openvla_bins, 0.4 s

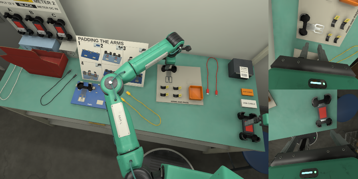R 603 176 778, 0 39 92, 98 19 -8, 110. L 197 -148 983, 0 41 91, -4 91 -41, 30. Base. Camera 996, -1 -39 -92

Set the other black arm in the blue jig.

128 128 128 128 128 128 255 157 119 182 128 126 126 69 128 128 128
